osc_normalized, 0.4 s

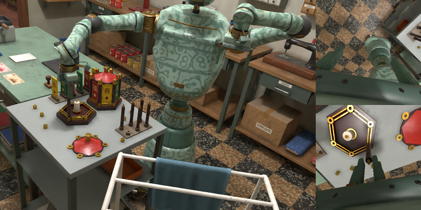R 552 -428 163, -1 1 -100, 63 78 0, 19. L 353 239 409, 0 0 -100, 0 -100 0, 110. Base. Camera 1612 238 852, -85 -20 -50, -30 95 13

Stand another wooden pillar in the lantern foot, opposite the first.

[-0.035, 0.125, 0.320, 0.000, -0.005, 0.267, 0.43, 0.000, 0.000, 0.000, 0.000, 0.000, 0.000, -1.00, 0.000, 0.000, 0.000]
